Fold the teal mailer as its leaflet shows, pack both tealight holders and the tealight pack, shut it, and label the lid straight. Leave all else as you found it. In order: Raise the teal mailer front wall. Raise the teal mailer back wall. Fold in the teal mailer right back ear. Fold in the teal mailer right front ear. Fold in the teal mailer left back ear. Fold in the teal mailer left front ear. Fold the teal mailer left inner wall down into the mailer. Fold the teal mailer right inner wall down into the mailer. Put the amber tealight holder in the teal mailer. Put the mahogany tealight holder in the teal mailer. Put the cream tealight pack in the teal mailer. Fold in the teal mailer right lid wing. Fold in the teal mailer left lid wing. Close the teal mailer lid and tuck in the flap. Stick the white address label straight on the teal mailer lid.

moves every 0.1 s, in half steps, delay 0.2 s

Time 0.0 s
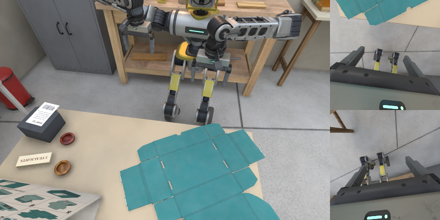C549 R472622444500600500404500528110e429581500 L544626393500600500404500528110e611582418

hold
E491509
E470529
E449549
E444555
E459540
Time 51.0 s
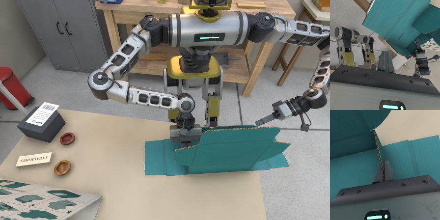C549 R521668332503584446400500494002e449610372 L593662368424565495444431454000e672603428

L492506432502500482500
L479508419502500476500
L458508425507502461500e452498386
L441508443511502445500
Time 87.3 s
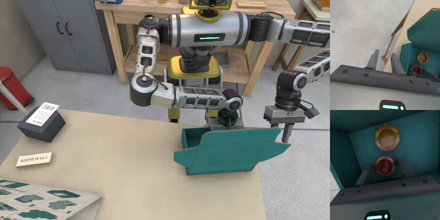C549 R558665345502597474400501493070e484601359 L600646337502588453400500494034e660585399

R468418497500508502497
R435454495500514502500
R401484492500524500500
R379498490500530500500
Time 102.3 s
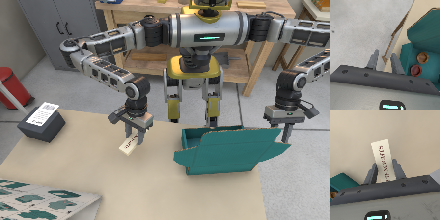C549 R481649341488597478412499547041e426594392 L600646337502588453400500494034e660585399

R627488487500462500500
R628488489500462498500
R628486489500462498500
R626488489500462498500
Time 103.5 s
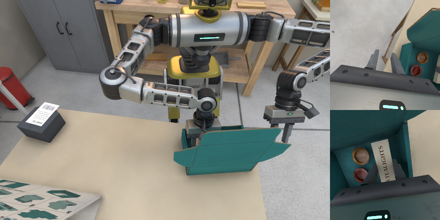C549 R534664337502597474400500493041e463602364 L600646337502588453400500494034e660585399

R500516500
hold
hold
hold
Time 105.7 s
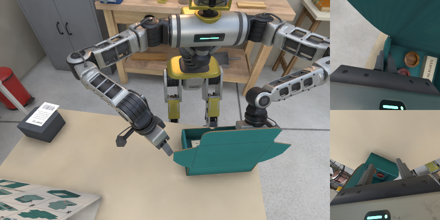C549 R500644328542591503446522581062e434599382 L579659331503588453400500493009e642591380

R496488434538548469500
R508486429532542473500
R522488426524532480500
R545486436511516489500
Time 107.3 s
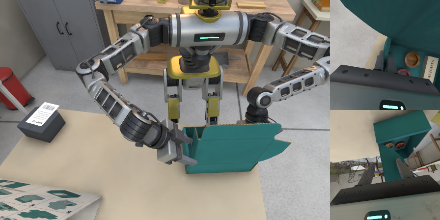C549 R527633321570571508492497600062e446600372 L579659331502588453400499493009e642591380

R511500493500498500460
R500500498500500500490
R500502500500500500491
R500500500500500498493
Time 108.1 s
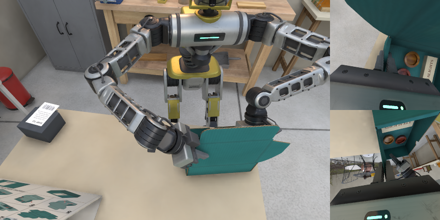C549 R532632319570571512486497599008e450601369 L578659331503588453400500493009e642591380

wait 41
R500504498
R500508498
hold
hold
L502508502502500500525
hold
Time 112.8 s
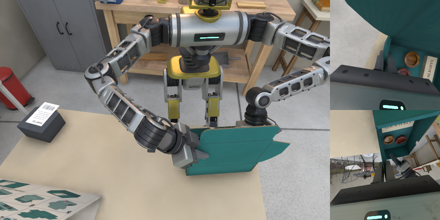C549 R532632318570570512486497599008e450601369 L578659331503588453400500493009e642591380

hold
hold
L500486504
L499462512
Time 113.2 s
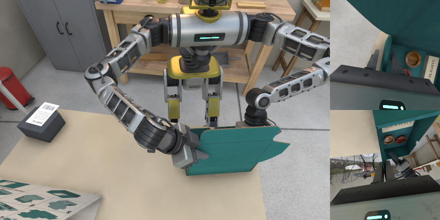C549 R532632318570570512486497599008e450601369 L579660331503588454400500493034e642591380

L502448518502496502528
L510450519507490507500
L522462518513480517500
L536480517522468526500
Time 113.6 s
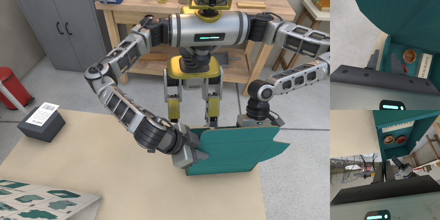C549 R532632318570570512486497599008e450601369 L579651335502589455401497490061e645587383

L543490514529458532500
L547492514531454536500
L547492514533454537500
L547492514533454537500
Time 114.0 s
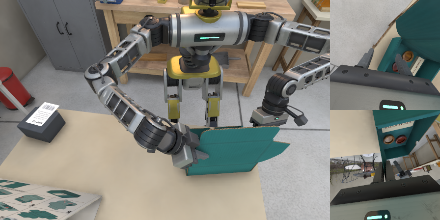C549 R532632318570570512486497599008e450601369 L588647339492596473411481460062e654588391

L543490504533452537500e532506541
L537490491531452538500
L528490474531454538500
L518490456533454537500
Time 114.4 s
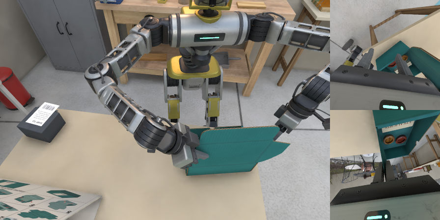C549 R532632318570570512486497599008e450601369 L598645339470595489438472426062e661590400

L514488447533454537500
L511488443531452538500
L511488443531452536500
L511488441531456536500
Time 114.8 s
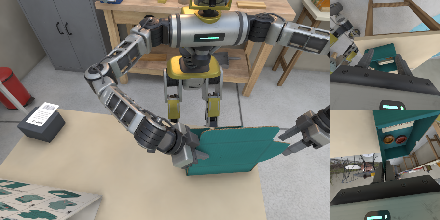C549 R532632318570570512486497599008e450601369 L601642329446584497476481405062e659594397

L502486434525464530500
L485486423516474519500
L464486431509486509500
L448486458
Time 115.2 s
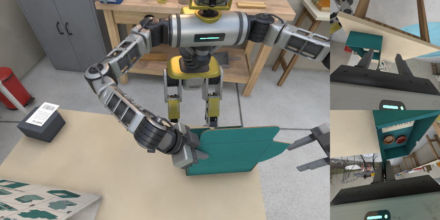C549 R532632318570570512486497599008e450601369 L601639314430572495505498400062e652597388

L454488498
L473494536e530486526
L483498560
L480498568
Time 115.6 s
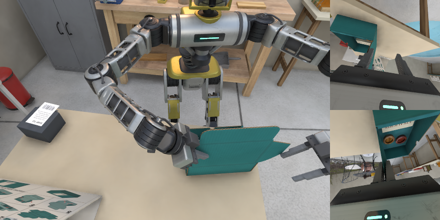C549 R532632318570570512486497599008e450601369 L592637313430571495507499400062e649596386

L463494559
L445488541
L431482518
L426480498
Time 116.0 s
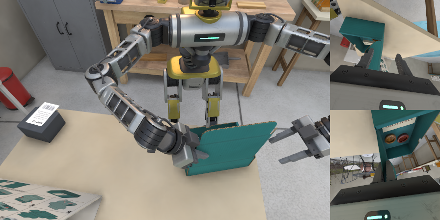C549 R532632319570570513485497599008e451601369 L585636325430571494507499400062e656594393

L433482486500504502500
L446490476500510502500
L464496479500510502460
L483498489500506500460
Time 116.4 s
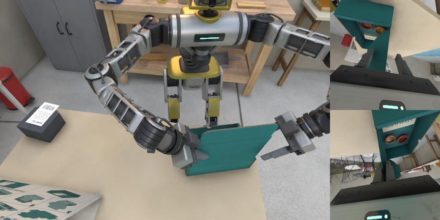C549 R532632318570570512486497599008e451601369 L571632323429571497503499400062e649593385

L496500496500502500460
L500500498500500500471
hold
hold
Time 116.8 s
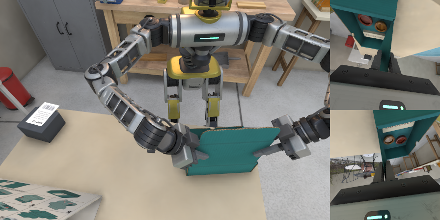C549 R532632318570570512486497599008e450601369 L569632322429571499500499400007e646593383

L500500500
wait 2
R500506500500500502540
R500506500500500502540
R500502500500502500534
hold
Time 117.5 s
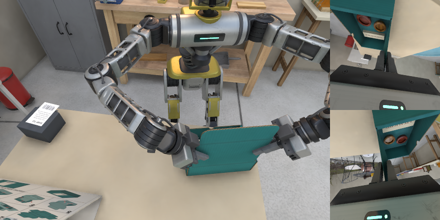C549 R532633318570571512486497599043e451601369 L569632322429571499500499400007e646593383

R500500500500500500500
hold
R486500503498502500500
R463498511496508500500
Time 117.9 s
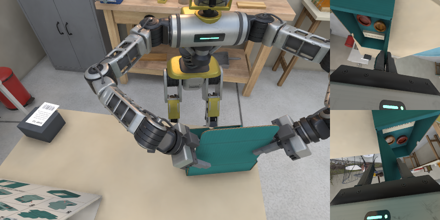C549 R532633318570571512486497599063e450601369 L569632322429571499500499400007e646593383

R441492511496510500494
R432482500
R442462483499500506500
R467436465497500516500
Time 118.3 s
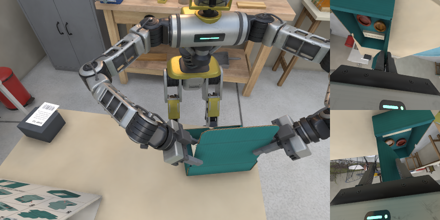C549 R523632320570571507491499600057e442601375 L569632322429571499500499400007e646593383

R494414452494500523490
R515400445490500521500e571422456
R540404450487500515500
R573422464487500507500
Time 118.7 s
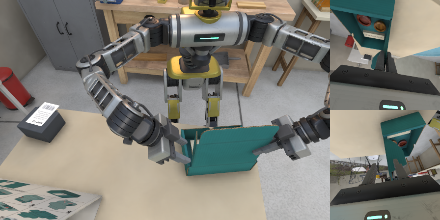C549 R517617312561579504491502600047e451588369 L569632322429571499500499400007e646593383

R601452481488500501500
R620478498
R615494512502500500500
R598502518510500501500
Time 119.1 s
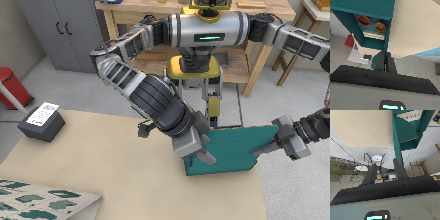C549 R535602305558582498491510599047e467580363 L569632322429571499500499400007e646593383

R574504524524502500500
R553508534542500502500
R532516545550500504500
R513526557549500504500
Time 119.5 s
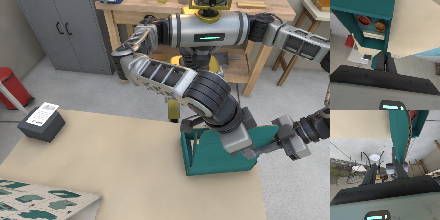C549 R554602310557582508491496600047e484579361 L569632322429571499500499400007e646593383

R501544556543500504500
R500568544539498505500
R500580526532498503500
R499572510522500502500
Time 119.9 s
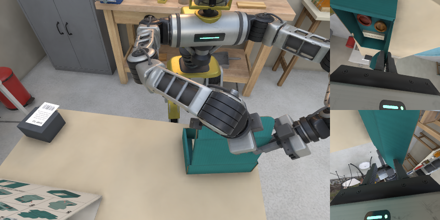C549 R557608321555576536492462592047e488585359 L569632322430571500499498400007e646593383

R498552502512502503500
R500528498
hold
hold
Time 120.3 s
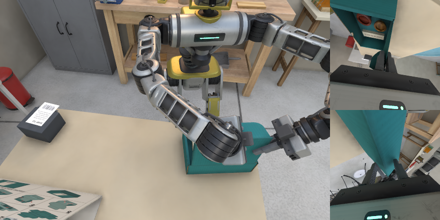C549 R557619324554570547492448585047e491591359 L569632322429571500499499400007e646593383

hold
L498500498500498500540
L498500498500498500540
L498500498500498500540
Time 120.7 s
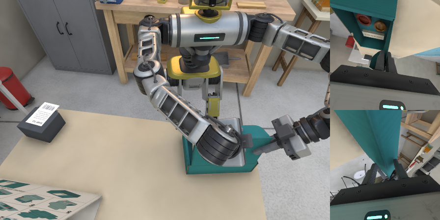C549 R557620324554570548492448585047e491591359 L569632322429571500499499400009e646593383

L500500500500498500522
hold
hold
L510502503498498500500
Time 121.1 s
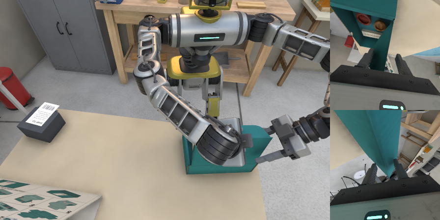C549 R557620324554570548492448585047e491591359 L569632322429571499500499400062e647593383

L529504516492494501500
L552510518492494501500
L565518511
L557534489502500502500
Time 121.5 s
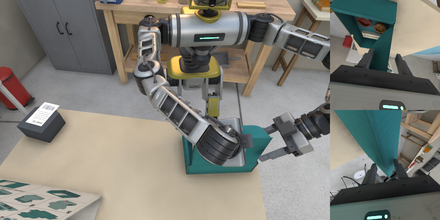C549 R557620324553570548492448585047e491591359 L575633324429571494504494400062e652594389

L537552467506502503500
R498506496498500500500 L516568450511504507500
L503578440513504509500
L495578440513502507500
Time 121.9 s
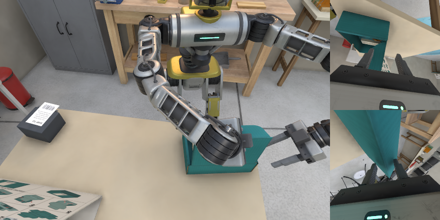C549 R557620324554570548492448585047e491591359 L584643319427568497502499400062e650600387

L488570449511502507500
R498508500494500501500 L481558461508502505500
R499510510484502501500 L464540479
R498512522476506500500 L451526492
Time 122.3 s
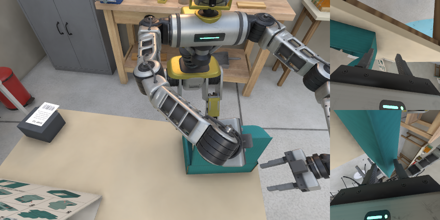C549 R557620324554570547492448585047e490591359 L581658308423564505500507400062e632609375

R497516530468506499500 L454516502
R497520536460506497500 L467510509
R496524543454504498500e410494522 L479506512e512496503
R496532547448504498500 L487502511
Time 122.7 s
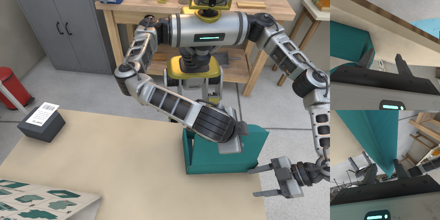C549 R557622330556578529495468595047e472593361 L572662308423564505500508400062e628612374

R494542551440502499500 L494500504
R494552553434500500500
R496560547434500500500
R497560538436500497500e465500517
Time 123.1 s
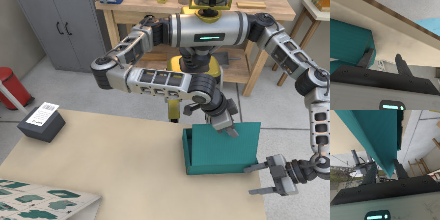C549 R556629341557582493497510599047e456591366 L571662309423564504500507400061e629611375

R499556530442498497500
R498554526446498499497
R500550520456498498496
R501542516468498497508
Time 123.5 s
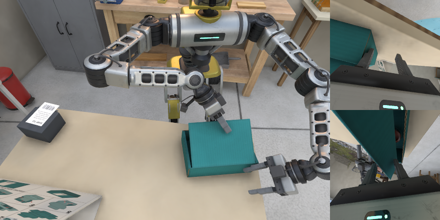C549 R556641349558571459497552586047e452595368 L570662309423564505500507400061e629611375

R501526512496498498500
R501510510524498502500
R499502510547500504500
R499500512560500503512e500452496
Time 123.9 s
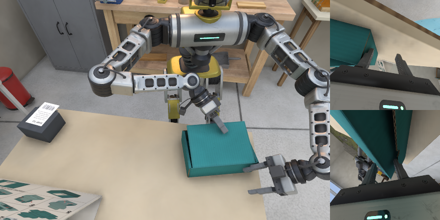C549 R556647351559568456497556583046e452600368 L570662309424564505500508400062e629611375

R499508514560500501500e502468496
R502518518552500500504
R500528518538500501500
R501528514524500500500
